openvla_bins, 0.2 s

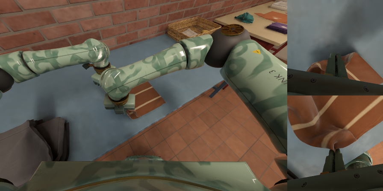R -98 76 449, -9 54 83, 100 2 9, 3. L -181 -33 521, -2 64 77, 48 -67 57, 3. Base. Head 0 56. Camera 498, 0 -56 -83

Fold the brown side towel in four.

128 128 128 128 128 128 0 128 128 128 128 128 128 2 141 106 128 128 128
